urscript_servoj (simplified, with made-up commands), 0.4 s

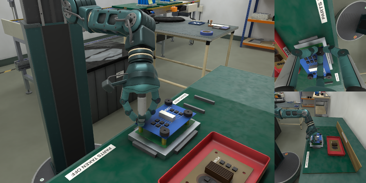R joints -13 12 82 -29 -65 -131, 500 48 83, 0 0 -100, -86 50 0, 18, tips 0 -17 151, 15 9 151, -15 9 151. Torso joints 825. Base. Camera 928 -242 428, -75 49 -46, 54 84 0
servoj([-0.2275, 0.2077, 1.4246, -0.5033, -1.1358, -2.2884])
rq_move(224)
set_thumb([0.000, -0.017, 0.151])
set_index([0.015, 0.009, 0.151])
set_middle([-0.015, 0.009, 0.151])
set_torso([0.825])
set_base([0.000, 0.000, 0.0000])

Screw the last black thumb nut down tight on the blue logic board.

servoj([-0.2852, 0.4004, 1.1337, -0.6936, -1.6316, -1.4360])
rq_move(251)
set_thumb([0.000, 0.004, 0.140])
set_index([-0.010, -0.006, 0.134])
set_middle([0.010, -0.005, 0.134])
